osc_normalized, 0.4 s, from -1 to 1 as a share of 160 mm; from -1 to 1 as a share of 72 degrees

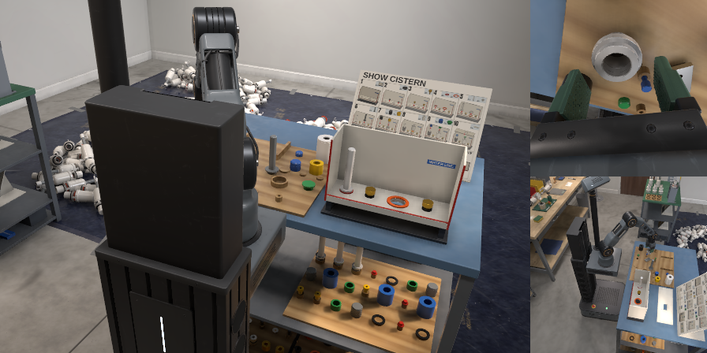R 453 248 74, 0 0 -100, 54 -84 0, 74. Base. Camera -730 -365 701, 83 29 -48, 35 -94 3

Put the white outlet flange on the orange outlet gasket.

[-0.003, 0.006, -0.143, 0.000, 0.000, 0.000, -0.57, 0.000, 0.000, 0.000]
